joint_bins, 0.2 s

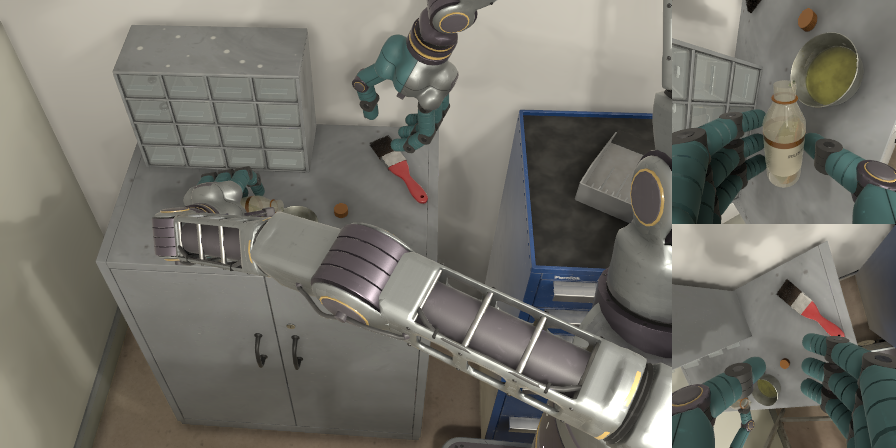R joints 73 9 37 129 -59 20 -150, 481 -580 227, 29 -17 -94, -89 31 -33, 50, tips 0 -41 232, 37 38 234, 0 38 234, -37 38 234. L joints -24 88 -7 44 44 51 -84, 781 -440 75, -10 -71 -69, -22 70 -68, 50, tips 0 40 232, 37 -36 234, 0 -38 234, -37 -37 234. Torso joints 225. Camera 414 536 1317, 11 -61 -79, -99 -11 -5

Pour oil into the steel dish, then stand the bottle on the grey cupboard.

129 127 129 128 130 128 126 63 128 128 128 128 128 128 128 128 128 128 128 128 133 133 127 120 140 139 144 45 128 128 128 128 128 128 128 128 128 128 128 128 127
